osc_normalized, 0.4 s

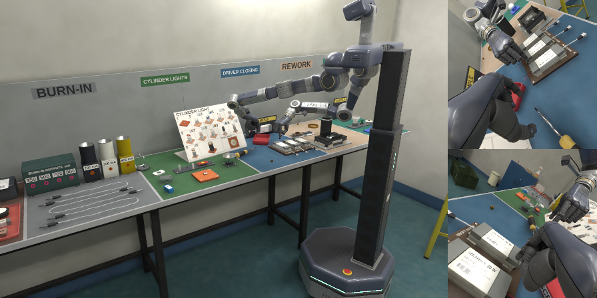R 481 -4 66, -3 34 -94, 19 93 33, 0, tips 21 44 80, 17 48 125, 6 43 74, -10 40 66, -22 39 60. L 582 149 116, -1 -3 -100, 35 94 -3, 37, tips 15 -11 124, 15 -83 125, 7 -44 74, -10 -40 66, -21 -39 60. Base. Camera -512 1675 733, 61 -71 -36, -76 -65 -3

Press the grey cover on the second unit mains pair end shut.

[0.043, 0.119, -0.150, 0.000, 0.000, 0.000, 1.00, 0.000, 0.000, 0.000, 0.000, 0.000, 0.000, 0.000, 0.000, 0.000, 0.000, 0.000, 0.000, 0.000, 0.000, 0.000, 0.001, 0.003, -0.001, 0.000, 0.000, 0.000, 0.23, 0.000, 0.000, 0.000, 0.000, 0.000, 0.000, 0.000, 0.000, 0.000, 0.000, 0.000, 0.000, 0.000, 0.000, 0.000, 0.000, 0.000, 0.000]
